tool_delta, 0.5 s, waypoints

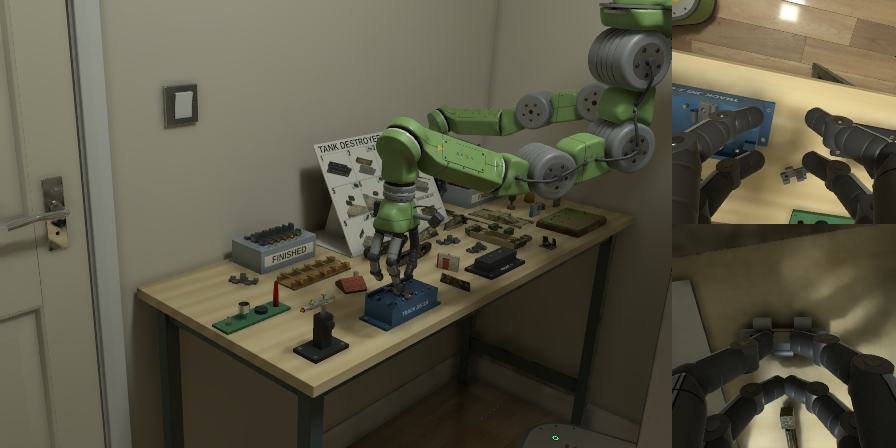R 308 633 2083, -9 100 -1, 76 8 65, 6, tips 18 -12 146, 18 10 146, -18 5 145, -18 -5 145. L 128 523 1242, 0 100 0, -55 -1 -83, 29, tips 18 22 146, 18 -23 147, -18 -22 146, -18 22 146. Base. Camera 658, 1 33 95, 100 -3 0

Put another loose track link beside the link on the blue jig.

R498495399500500500494t500517492i500475487m500479488r500521488 L505501500500500500501t500499500i500500500m500500500r500499500 B500500500
